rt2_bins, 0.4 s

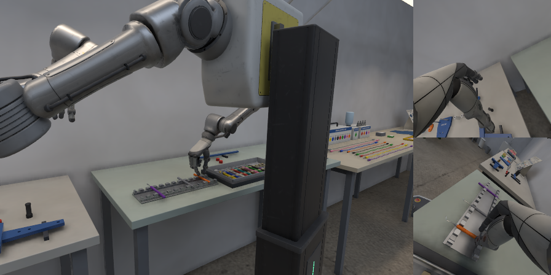R 372 -162 901, -3 -10 -99, 25 96 -10, 5, tips 16 35 135, 17 65 136, 7 47 80, -11 43 71. L 501 337 1174, 0 0 -100, -100 0 0, 104, tips 9 10 133, 25 -112 135, 6 -113 135, -11 -113 131. Base. Camera -341 658 1261, 63 -75 -18, -77 -64 2

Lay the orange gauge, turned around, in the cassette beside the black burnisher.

0 127 124 111 128 128 128 244 128 128 128 128 128 128 128 128 128 128 128 128 128 128 128 128 128 128 0 128 128 128 128 128 128 128 128 128 128 128 128 128 128 128
